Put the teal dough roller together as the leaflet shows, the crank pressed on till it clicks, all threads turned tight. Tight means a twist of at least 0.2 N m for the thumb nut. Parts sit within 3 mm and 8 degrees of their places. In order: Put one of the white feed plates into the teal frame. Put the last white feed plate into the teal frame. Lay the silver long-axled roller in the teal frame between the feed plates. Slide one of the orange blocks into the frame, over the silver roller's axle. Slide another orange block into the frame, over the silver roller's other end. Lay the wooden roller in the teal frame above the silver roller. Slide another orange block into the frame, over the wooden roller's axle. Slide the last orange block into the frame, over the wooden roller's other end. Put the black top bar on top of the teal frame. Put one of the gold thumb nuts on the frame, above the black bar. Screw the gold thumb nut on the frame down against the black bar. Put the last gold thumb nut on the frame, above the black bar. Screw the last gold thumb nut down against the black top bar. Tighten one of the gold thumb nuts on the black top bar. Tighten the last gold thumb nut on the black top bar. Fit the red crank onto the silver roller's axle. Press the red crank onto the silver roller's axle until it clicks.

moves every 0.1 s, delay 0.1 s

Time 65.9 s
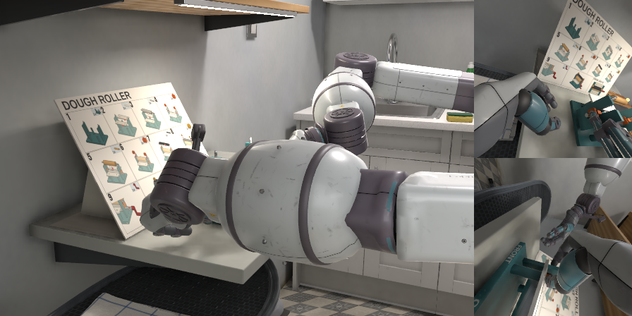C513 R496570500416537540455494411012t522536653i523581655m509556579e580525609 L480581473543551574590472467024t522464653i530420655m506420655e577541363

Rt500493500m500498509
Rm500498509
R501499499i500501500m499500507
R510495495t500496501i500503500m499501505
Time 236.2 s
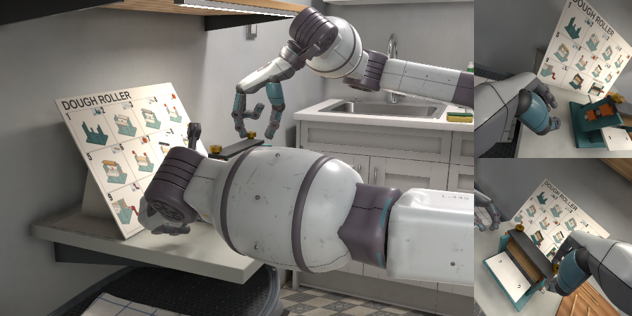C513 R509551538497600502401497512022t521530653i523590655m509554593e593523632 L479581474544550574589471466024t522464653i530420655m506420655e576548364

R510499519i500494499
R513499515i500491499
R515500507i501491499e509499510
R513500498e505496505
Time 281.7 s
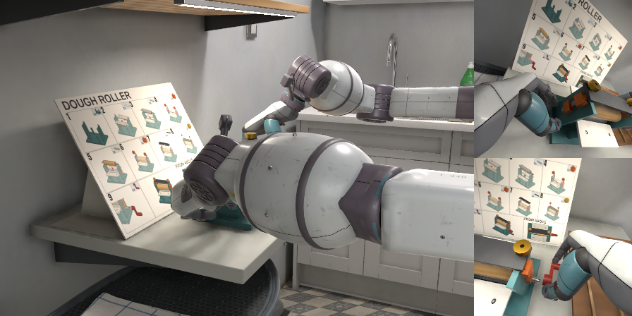C513 R512577555493593463420517558039t522515653i522593654m509556578e607550647 L491581493544550574589470467029t522467653i534417654m509418654e575543365

hold
hold
R501500498501499500500 L499500504501500501500
R501501496 L497500508
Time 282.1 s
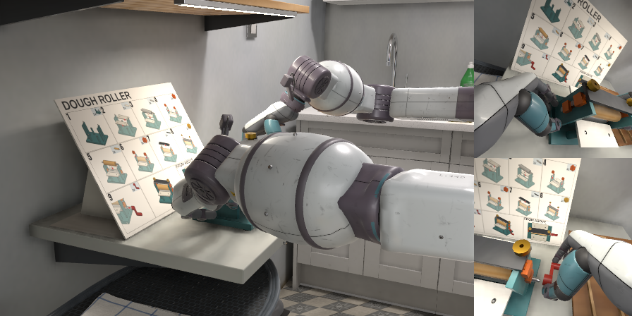C513 R512577555493593463420517558039t522515653i522593654m509556578e607550648 L491581493544550574590470467029t522467653i534417654m509418654e575543365

R499501495 L498500507501501500500
R498500496 L500500504
R499500496 L501500502
R499499496 L501500501
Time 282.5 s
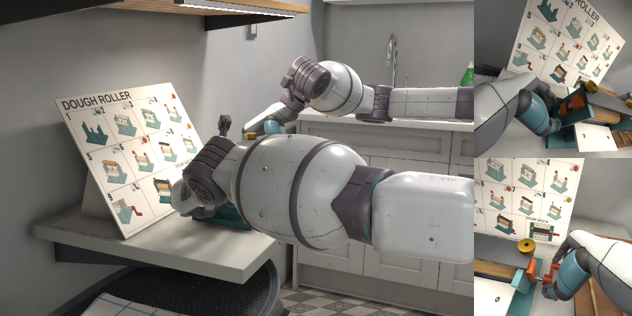C513 R512577553494593463420517557039t522515653i522593654m509556578e606550647 L490581496545549575589471466029t522467653i534417654m509418654e573544366

R499500497 L501500501
R499500497
hold
hold
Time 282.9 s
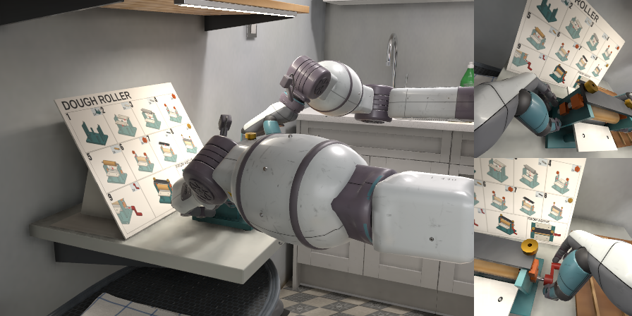C513 R512577552494593463420517557038t519516653i522594654m509556578e605550646 L490581496545549575589471466028t521466653i534417654m509418654e573544366

Rt503516499i502483498
hold
Li500501500
R501501501499502500500
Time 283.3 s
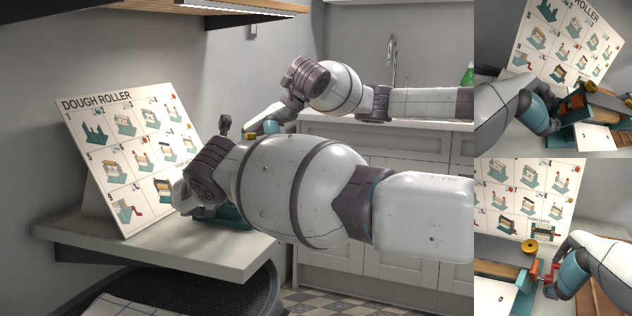C513 R512577552494593463420517557038t519517653i521594655m509556578e605550646 L490581496545549575589471466028t521466653i534417654m509418654e573544366

R501502502498504500500
R501502502498503500500
hold
hold
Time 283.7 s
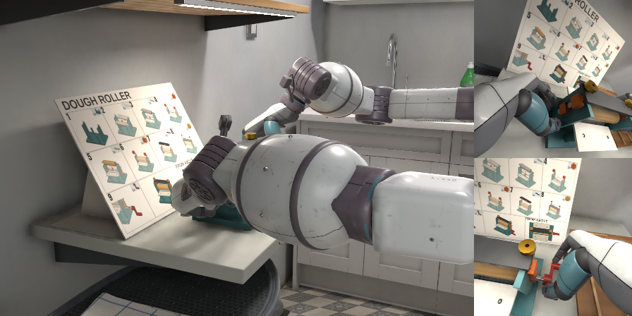C513 R512578553492592462422518560038t521516653i521593655m509556578e606551646 L490581496545549575589471466028t521466653i534418654m509418654e573544366

hold
R501499500500499502500
R501499500500498504500 Li500499501
R501499500 Li500499500
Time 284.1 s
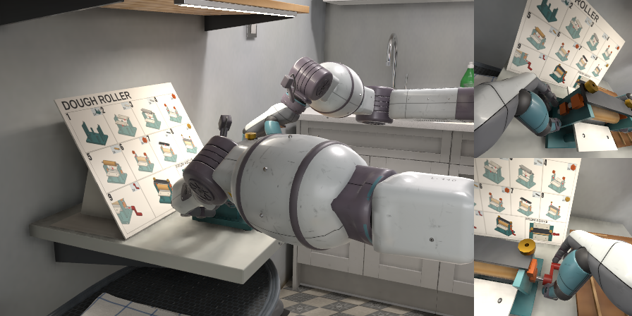C513 R512577553491592462421517559038t522516653i521593655m509556578e606551647 L490581496545549575589471466028t521466653i534418654m509418654e573544366

R500499499
Li500499500
hold
R500500500
hold
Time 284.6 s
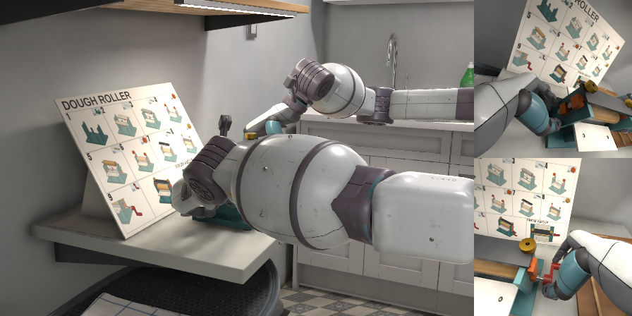C513 R512577552490592461420515558038t521516653i521593655m509556578e607552647 L490581496545549575589471466028t521466653i534418655m509418654e573544366

R499500500
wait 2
Li500501500
R500499500
R501499500e501497502
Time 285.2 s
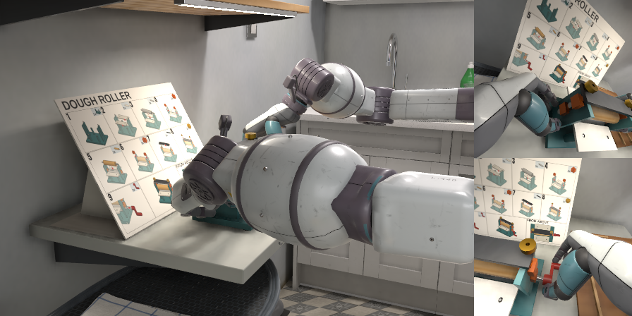C513 R512577552490592461420515558038t521516653i521593655m509556578e607552647 L490581496545549575589471466028t521466653i534418655m509418654e573544366

Re501497502
hold
R500500499
R499500498
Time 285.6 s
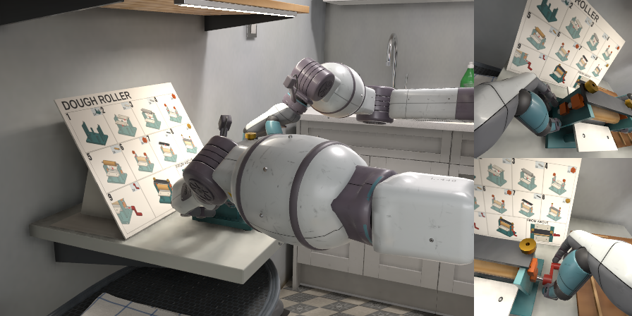C513 R512577552490592461420515558038t521516653i521593655m509556578e607551647 L490581496545549575589471466028t521466653i534418655m509418654e573545366

R499500499
hold
hold
R499500500498500500500 Li500499500
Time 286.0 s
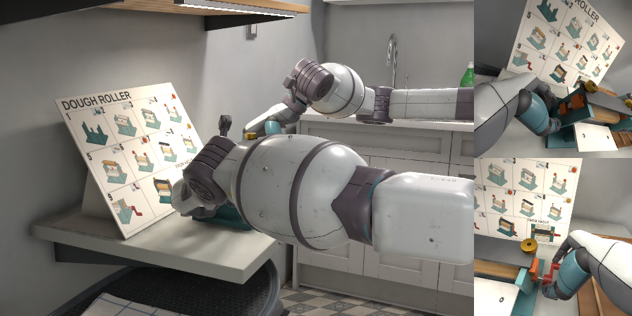C513 R512577552490592461420515558038t521516653i521593655m509556578e607551647 L490581496545549575589471466028t521466653i534418655m509418654e573545366

R499500499497500500500
R499500498
R499499497 Lt501501500
R498499497
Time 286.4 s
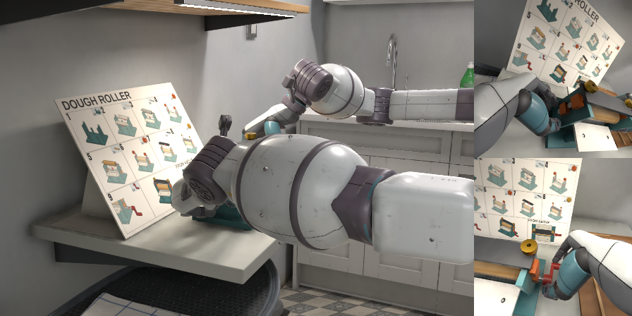C513 R511577551490591459420517558038t521516653i521593655m509556578e607552647 L490581496545550575589471466028t521466653i533418655m509418654e573545366

R498499498
R499499498
R500499498
hold
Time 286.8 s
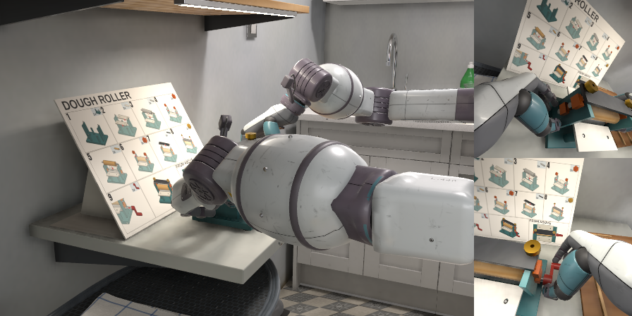C513 R511577550490591459420517558038t521516653i521593655m509556578e606552646 L490581496545549575589471466028t521466653i533418654m509418654e573545366

Lt502500500
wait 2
R499500500t501508500i501491499
R499500501t501500500i500499500
R499499501t500499500i500501500
R498499501i500501500
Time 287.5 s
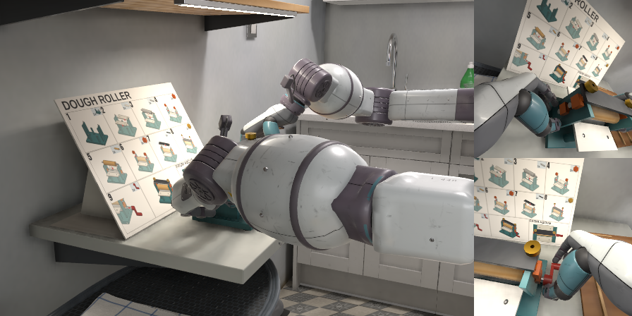C513 R510577550490591459420517558040t521515653i521594655m509556578e606552646 L490581496545550575589471466028t521466653i534418655m509418654e573545366

R498498501i500501500
R498497502t500499500i500502500 Li501500500
R497495502t501496500i500505500m500500501
R496495502i500507500m500499506
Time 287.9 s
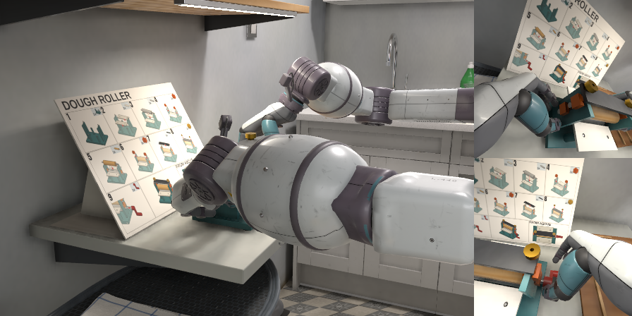C513 R509576551490591459420517558043t521513653i521597655m509556579e605551646 L490581496545550575589471466028t522466653i534418655m509418654e573545366

R495496503i500505500m500498509
R496497503t500501500m500498509
R499495501t500503500m500500507
R501493500m500501505 Lt501501501i499500501
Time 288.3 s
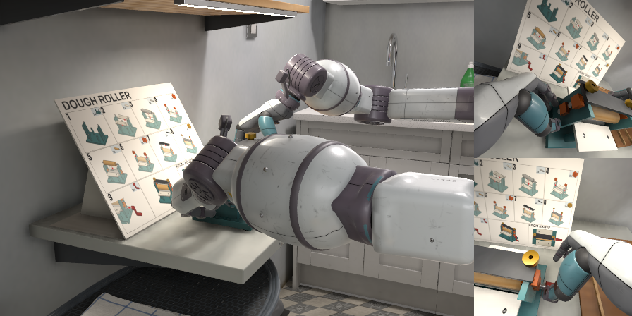C513 R508574552490591459420517558046t521511653i521601655m509554588e605551645 L490581496545550575589471466028t522466653i534418654m509418654e573545366

R501494500t500503500m500501504e501494502
hold
Lt500501500
Li500500499
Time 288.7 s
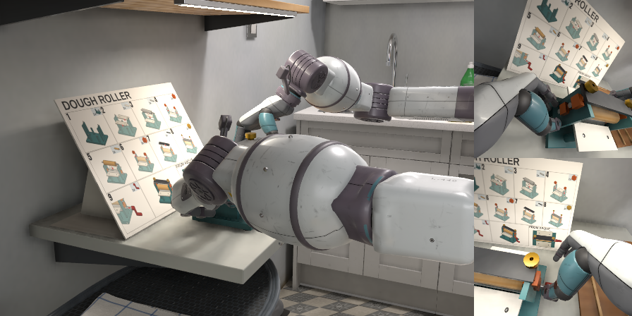C513 R508572552490591459420517558044t521514653i521601655m509555593e605549646 L490581496545549575589471466028t522466654i533418655m509418654e573545366

R501500502499500501500t500498500i500502500
R505498510496497506500i500503500
R509497520493495512500
R509499524489492518500
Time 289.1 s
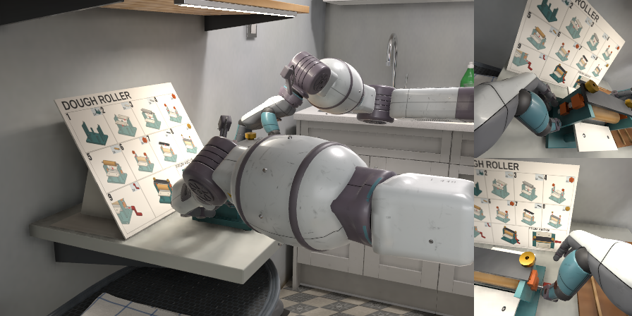C513 R509572554486588456418514555046t521513653i521603655m509555593e608551648 L490581496545549575589471466028t522467653i533418654m509418654e573545366

R506501522487490522500t500499500e556539532
R502505518486490524500e556542525 Lt501500500
R499506513485490524500e551544516
R496508505486490522500e538543506
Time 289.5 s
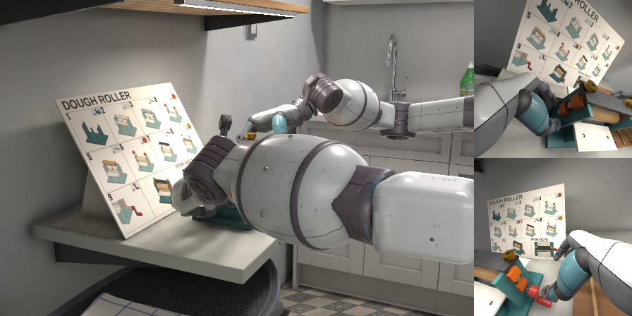C513 R510572562467571438409495541047t521512653i521604655m509555593e629566661 L490581496545549575589471466028t521466653i533418654m509418654e573545366

R494510497488492520500e524540498 Li501500500
R493508492491494514500e512531494
R495506493494497508500e505520494
R497502496497499504500e501510496 Lt501501500
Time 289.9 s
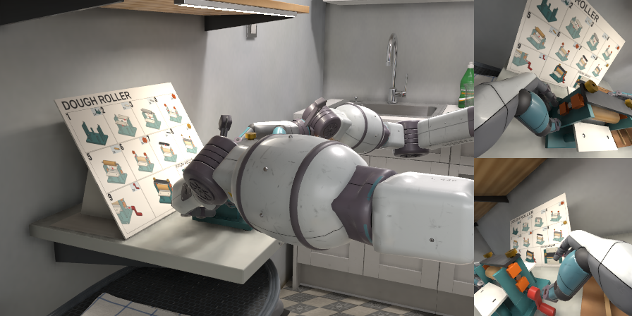C513 R507574560460552425408478533047t521512653i521604655m509555593e641581661 L490581496545550575589471466028t521466653i534418654m509418654e573545366

R500502498
Li500500501
hold
R500500499
R498500496
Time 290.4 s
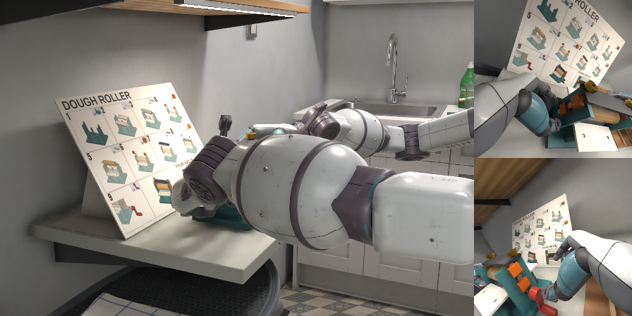C513 R507575559460550424409477533047t521512653i521604655m509555593e641583660 L490581496544549575589471466028t522467653i534418655m509418654e573544366

R497501494 Li500499500
R497501493 Lt500499500
R497500494
R497500495
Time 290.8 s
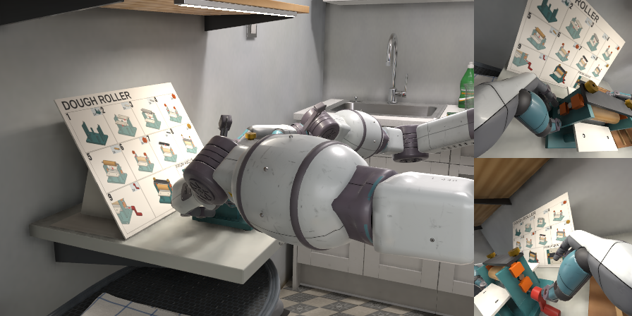C513 R506575557460550424409477533048t521512653i521604655m509555593e639585659 L490581496544549575589471466028t522467653i534418655m509418654e573544366

R498500495 Li500499500
R498501495 L501501503
R497501494
R497502494t503501500 L502501504
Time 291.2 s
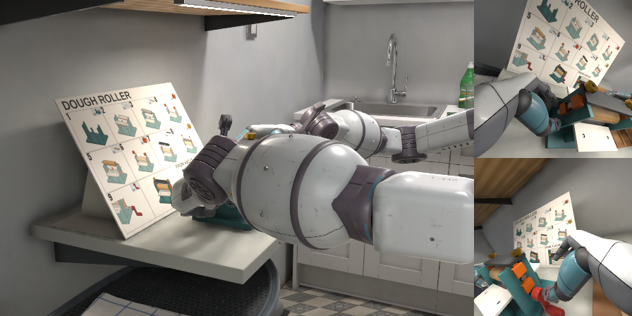C513 R505574556460550424408477533048t519511653i521604655m509555593e637585658 L490581496544550575590471466028t521466653i533418655m509418654e573544366

R497502493
R497503492t505502500 L503501505i500498500
R497503492t506502501 Lt501501501
Rt507503501
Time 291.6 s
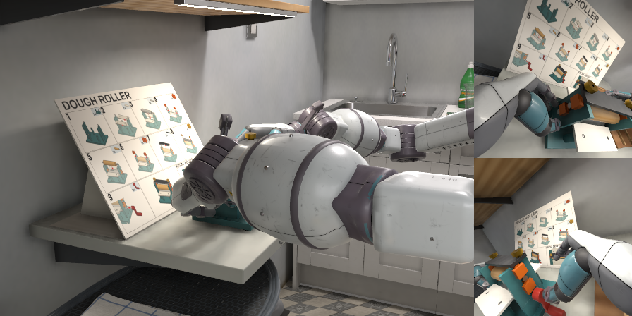C513 R505574555461551423408477532049t518510653i521604655m509555593e637584658 L490580496544550575590471466027t520466653i533418654m509418654e573544366

Li501499500
Rt508503501
Rt509504501 Lt502502500
Rt510504501 Lt503504500i501498500m500498500
R498504495t510504501 L502502503t503505500i501497501
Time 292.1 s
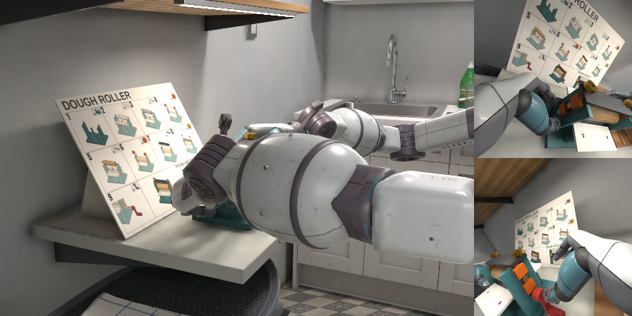C513 R505574555462551423408477531049t518510653i521604655m509555593e636583658 L490580496545550574589471466027t520465653i533417654m509418654e573545366

R500503497t511504501 L501501502
R501502499t510505501 L501501501t503505501i501497501
R502501502 L501501501t503504501i501497501
R505500508t508504500 L500500500t503504501
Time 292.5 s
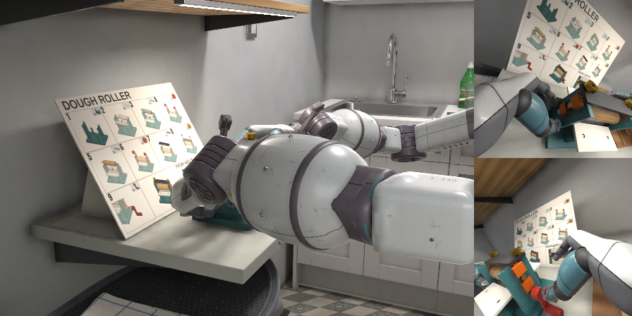C513 R505575556461551423408477531047t522512654i521604655m509555593e637584659 L490581496545550575589471466031t521468653i534416655m509416655e573545366

R506500512499502500500t506503500 L500500499
R505500509t498499500 Li500501500
R502500504t494497500 Lt499500500
Rt493497500e501497502 Lt498498500i499502500
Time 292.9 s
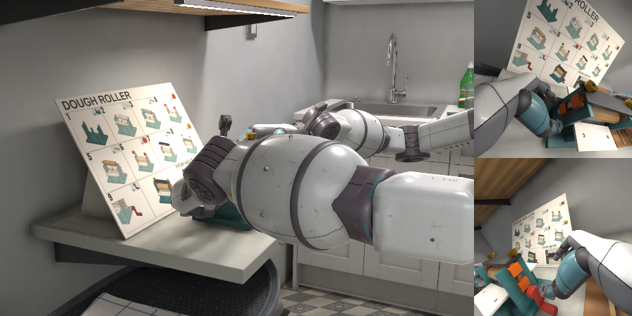C513 R507575559460550424409477533045t527514654i521604655m509555593e641584660 L490581496545550575589471466035t524471654i534414655m509416655e573545366

Li499502499
Lt499498500
R501500501 L500500499
R505500510 L497500493
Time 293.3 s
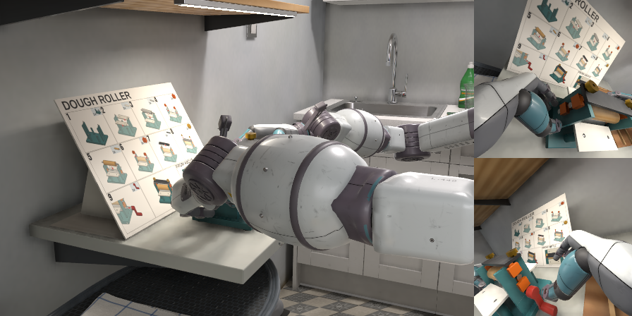C513 R507575559460550424409477533047t522512654i521604655m509555593e641584661 L490581496545549575589471466032t522469654i533417654m509416655e573545366

R512499520 L493500486
R523494525 L489500478
R534488524e538482520 L487500473
R544480513e539480519 L488500474
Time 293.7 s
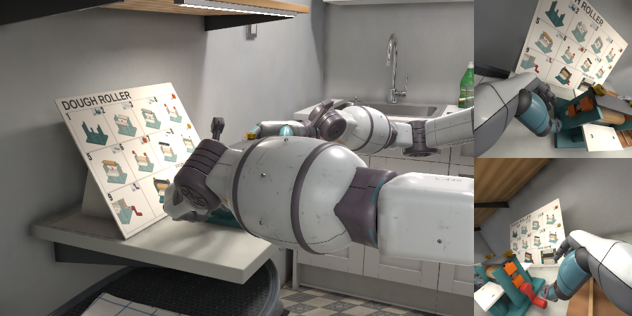C513 R514573568459550424409477534047t522512654i521604655m509555593e649581665 L487581488545549575589471466032t522469654i533417654m509416655e574544365

R549474501e535483515 L490499478
R546473489e525487510 L492500482
R539476483e515490506 L493500486
R528481484 L494500489499500500500
